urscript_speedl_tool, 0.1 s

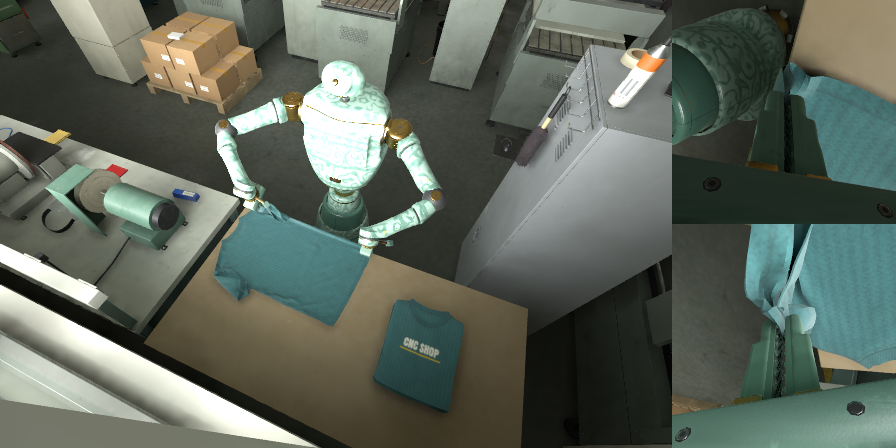R -321 1144 932, 15 92 36, -36 39 -85, 4. L 174 1214 739, 12 94 31, -35 33 -88, 3. Base. Camera 1283, 2 81 58, 100 -2 0

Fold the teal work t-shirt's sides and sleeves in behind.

speedl(in_tool([-0.003, 0.113, 0.000, 0.18, 0.01, 0.00]), a=5) # right
rq_move(242) # right
speedl(in_tool([-0.003, 0.040, 0.006, 0.28, -0.02, 0.01]), a=5) # left
rq_move(249) # left
set_base([0.000, 0.000, 0.00])
